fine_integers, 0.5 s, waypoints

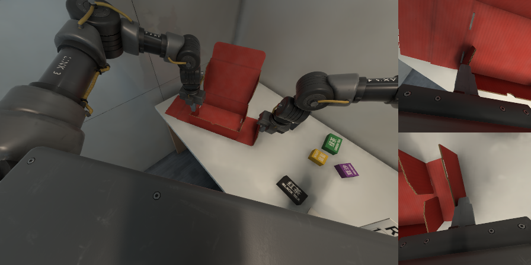R 510 -197 72, 24 7 -97, -17 -98 -12, 0. L 546 148 87, 6 0 -100, -15 -99 0, 0. Base. Camera 113 14 605, 50 12 -86, 23 -97 0
50972,-19749,7224,-30086,2861,-3626,0,54570,14762,8661,-31308,2361,-905,0,0,0,0

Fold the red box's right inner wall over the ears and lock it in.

51867,-14347,10907,-30476,2769,-6691,2500,54653,14906,7475,-31300,2407,-747,0,-25,0,-7
